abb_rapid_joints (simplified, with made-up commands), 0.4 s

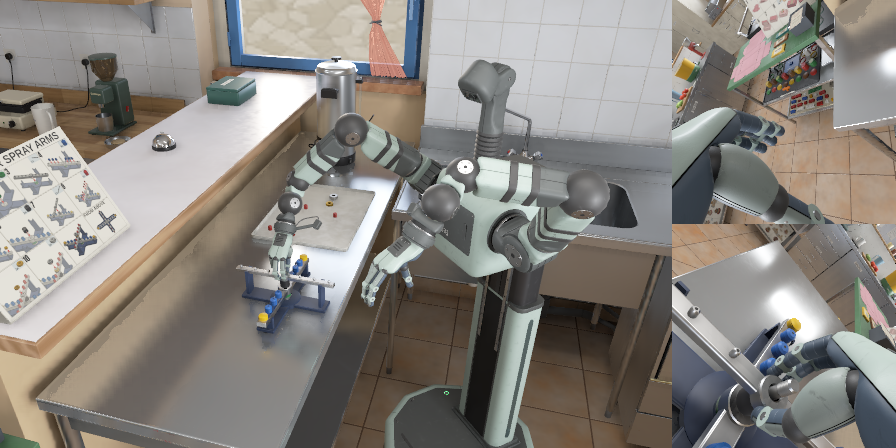R joints 131 6 -24 99 -49 -9 -45, 533 -229 98, 0 4 -100, 70 72 3, 26, tips 13 19 105, 21 58 106, 4 58 106, -9 36 47. L joints 167 39 38 103 60 -24 -33, 494 268 354, 0 0 -100, -100 0 0, 81, tips 13 10 103, 18 -89 104, 3 -89 105, -11 -90 102. Torso joints 730. Base. Camera 975 1039 1005, -38 -79 -49, -90 43 0
T_ROB_R: MoveAbsJ [131.4,6.5,-23.7,98.6,-49.2,-8.7,-44.7], v10, fine, tool0;
T_ROB_R: g_MoveTo 26.1;
T_ROB_R: Set_thumb [12.9,19.2,104.5];
T_ROB_R: Set_index [21.4,57.9,106.4];
T_ROB_R: Set_middle [4.5,57.7,105.9];
T_ROB_R: Set_ring [-8.9,36.3,46.6];
T_ROB_L: MoveAbsJ [166.8,38.8,38.0,102.9,59.7,-24.0,-33.4], v10, fine, tool0;
T_ROB_L: g_MoveTo 80.6;
T_ROB_L: Set_thumb [12.6,10.3,103.3];
T_ROB_L: Set_index [17.8,-89.0,104.3];
T_ROB_L: Set_middle [3.4,-89.5,105.3];
T_ROB_L: Set_ring [-10.6,-90.1,102.1];
Set_torso [730.5];
Set_base [0.0,0.0,0.0];

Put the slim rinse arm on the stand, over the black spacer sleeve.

T_ROB_R: MoveAbsJ [131.3,6.6,-23.8,98.6,-49.1,-8.7,-44.9], v10, fine, tool0;
T_ROB_R: g_MoveTo 36.5;
T_ROB_R: Set_thumb [12.8,12.7,104.4];
T_ROB_R: Set_index [20.6,65.7,105.9];
T_ROB_R: Set_middle [4.5,65.0,105.3];
T_ROB_R: Set_ring [-8.9,35.8,48.5];
T_ROB_L: MoveAbsJ [166.8,38.8,38.0,102.8,59.7,-24.0,-33.4], v10, fine, tool0;
